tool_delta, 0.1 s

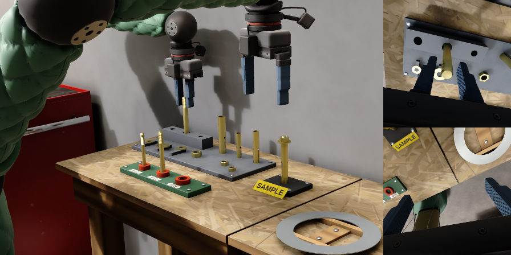R 129 256 1199, 0 100 0, 44 0 -90, 110. L -36 389 1739, 0 100 0, 65 0 -76, 32. Camera 506, -1 26 97, 100 5 0

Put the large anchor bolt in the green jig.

R500500500 L500500500500500500468
